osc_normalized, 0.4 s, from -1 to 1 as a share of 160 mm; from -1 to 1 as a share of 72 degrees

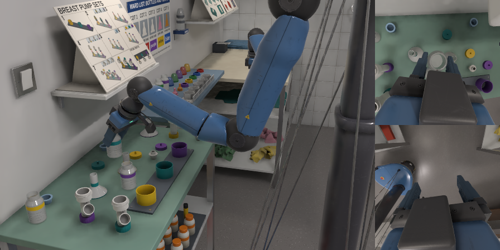R 276 -690 956, 0 0 -100, 0 -100 0, 94. L 614 147 980, 55 -14 -83, -25 -97 -1, 48. Base. Camera 44 1126 1485, 28 -88 -39, -95 -30 -2

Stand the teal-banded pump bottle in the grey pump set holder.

[0.000, 0.000, 0.000, 0.000, 0.000, 0.000, -1.00, -0.506, -0.237, 0.076, 0.000, 0.000, 0.000, 0.11, 0.000, 0.000, 0.000]
